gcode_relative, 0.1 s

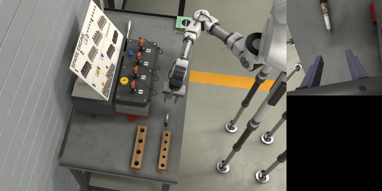R 580 191 66, 7 18 -98, 99 13 10, 44. Base. Camera 463 1059 1681, 14 -46 -87, -96 -29 0

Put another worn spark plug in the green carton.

G91 G1 X0.6 Y0.2 Z-0.5
